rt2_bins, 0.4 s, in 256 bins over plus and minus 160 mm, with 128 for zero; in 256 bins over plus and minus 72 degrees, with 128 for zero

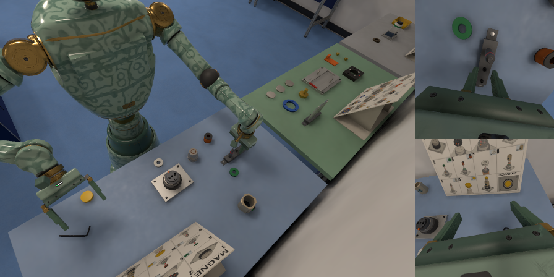R 516 -323 169, 81 12 -57, 15 -99 0, 110. L 591 288 55, 0 0 -100, -100 0 0, 29. Base. Camera 846 -204 855, -38 42 -82, 63 77 10

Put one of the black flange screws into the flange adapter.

0 128 128 128 128 128 128 0 128 128 117 128 128 128 202 128 128 128
